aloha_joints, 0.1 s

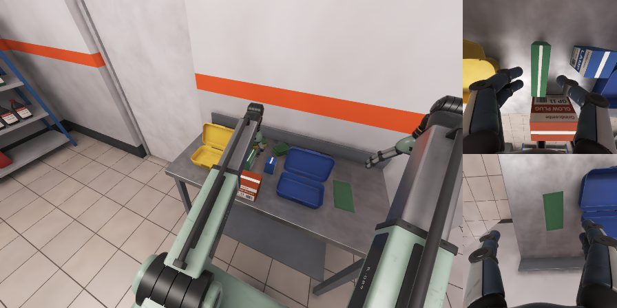R joints 13 110 253 0 -110 -103, 666 -313 252, 0 0 -100, 0 100 0, 126, tips 0 -75 146, 12 74 147, -12 74 147. L joints 5 98 218 0 -98 85, 679 229 109, 0 0 -100, 0 -100 0, 53, tips 0 35 145, 12 -35 146, -12 -35 146. Torso joints 654. Camera 35 35 729, 65 31 -69, 43 -90 0
[0.094, 1.713, 0.218, 0.000, -1.714, 1.476, 0.42, 0.000, 0.035, 0.145, 0.012, -0.035, 0.146, -0.012, -0.035, 0.146, 0.228, 1.925, 0.253, 0.000, -1.925, -1.799, 1.00, 0.000, -0.075, 0.146, 0.012, 0.074, 0.147, -0.012, 0.074, 0.147, 0.654]

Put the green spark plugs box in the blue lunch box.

[0.095, 1.674, 0.216, 0.000, -1.674, 1.476, 0.24, 0.000, 0.024, 0.145, 0.012, -0.023, 0.146, -0.012, -0.023, 0.146, 0.228, 1.925, 0.253, 0.000, -1.925, -1.799, 1.00, 0.000, -0.075, 0.146, 0.012, 0.074, 0.147, -0.012, 0.074, 0.147, 0.654]
